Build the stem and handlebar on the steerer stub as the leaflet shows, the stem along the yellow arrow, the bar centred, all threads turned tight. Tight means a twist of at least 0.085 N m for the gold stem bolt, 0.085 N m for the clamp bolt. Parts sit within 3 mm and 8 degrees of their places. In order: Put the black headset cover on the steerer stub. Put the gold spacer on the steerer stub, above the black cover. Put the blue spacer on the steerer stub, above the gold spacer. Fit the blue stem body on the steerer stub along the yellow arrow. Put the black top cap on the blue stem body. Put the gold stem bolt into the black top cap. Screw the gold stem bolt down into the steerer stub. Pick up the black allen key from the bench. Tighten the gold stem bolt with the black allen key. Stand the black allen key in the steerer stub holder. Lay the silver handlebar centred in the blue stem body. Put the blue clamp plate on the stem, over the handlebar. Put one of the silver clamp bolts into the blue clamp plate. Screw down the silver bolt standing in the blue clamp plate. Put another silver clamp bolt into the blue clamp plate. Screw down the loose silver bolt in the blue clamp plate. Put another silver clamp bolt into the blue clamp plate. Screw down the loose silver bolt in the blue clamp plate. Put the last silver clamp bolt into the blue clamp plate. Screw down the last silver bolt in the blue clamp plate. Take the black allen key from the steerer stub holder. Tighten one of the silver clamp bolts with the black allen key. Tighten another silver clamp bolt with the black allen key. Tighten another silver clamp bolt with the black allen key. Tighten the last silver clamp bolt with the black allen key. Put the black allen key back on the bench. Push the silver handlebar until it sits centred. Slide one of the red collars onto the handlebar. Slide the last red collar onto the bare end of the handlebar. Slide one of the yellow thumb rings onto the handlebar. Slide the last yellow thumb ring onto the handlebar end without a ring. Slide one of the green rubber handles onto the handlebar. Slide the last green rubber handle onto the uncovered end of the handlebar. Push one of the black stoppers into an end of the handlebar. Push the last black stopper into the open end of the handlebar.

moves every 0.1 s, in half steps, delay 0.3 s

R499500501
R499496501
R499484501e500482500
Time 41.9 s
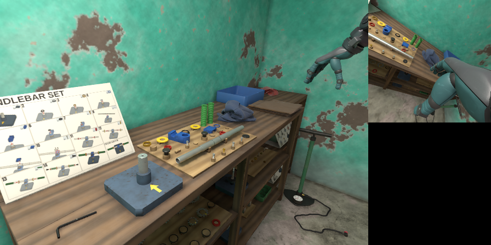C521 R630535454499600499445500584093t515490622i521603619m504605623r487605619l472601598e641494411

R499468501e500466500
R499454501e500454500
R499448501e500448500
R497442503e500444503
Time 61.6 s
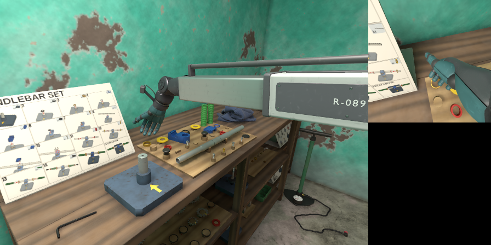C521 R458590452462578450478545587000t564596580i523567605m505569610r487564605l470559591e502536434

R508496506503504497500i500506502m500507503r500507503l500505502
R518492513507510493500
R526496522513516488500
R533500529518520484500m500502500
R539502532520522484500
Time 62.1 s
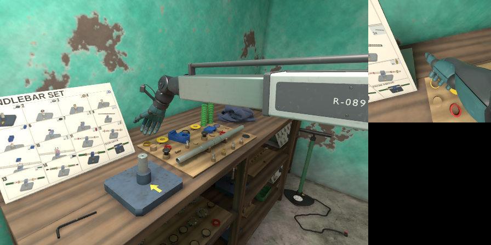C521 R459590453463580452481544588000t564596580i523570606m505572612r487568606l470561592e503535433

R540504534523522484500
R540506534526520484500
R540504534527520485500
R543506534527518488500
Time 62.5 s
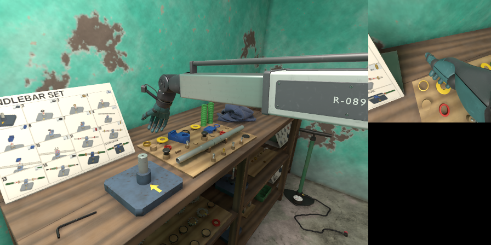C521 R467590460466589469499533594000t564595580i523573607m505576613r487571608l470564593e504534429

R544508535529516490500
R545508540531516490500
R547508541533514491500
R550508541534510493500
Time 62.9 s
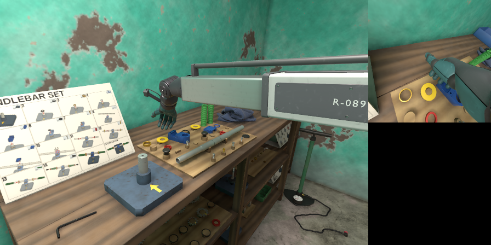C521 R476592468473596492515513598000t564595580i523573607m505576613r487571608l470564593e506537425

R552510541536508494500
R552512544534506495500
R551516543533502497500
R539526532526500498500
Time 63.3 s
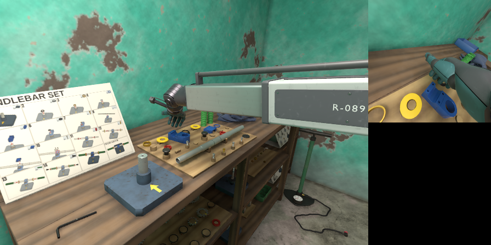C521 R485593477478597514523491597000t564595580i523573607m505576613r487571608l470564593e509543423

R523536519516498499500
R511524509
R503508503
hold
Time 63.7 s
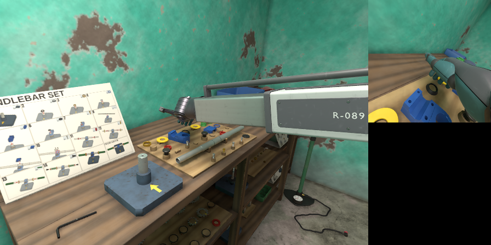C521 R496598486481591537524468591000t564595580i523573607m505576613r487571608l470564593e518556423

hold
R503516500
R503532500500502500500
R501532501
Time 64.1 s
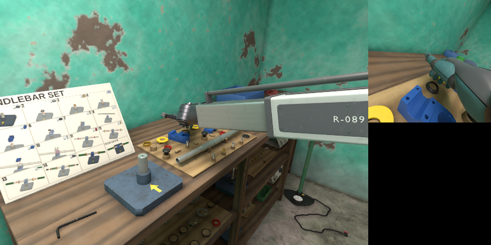C521 R497600487481590539524466591000t564595580i523573607m505576613r487571608l470564593e518557423

R501524501
R501520501
R501524501
R500522503
